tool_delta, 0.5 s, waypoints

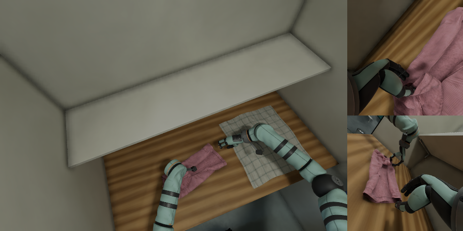R 161 917 353, -31 95 0, -95 -31 3, 25, tips 13 21 104, 18 58 105, 3 58 105. L -83 959 245, 12 96 -26, 40 -28 -87, 27, tips 13 -20 104, 18 -59 106, 3 -59 105. Base. Camera 1003, -9 85 52, 99 11 0

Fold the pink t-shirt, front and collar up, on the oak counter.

R500500500500500500499t500500500i500500500m500500500 L505512456522497517499t500500500i500500500m500500499
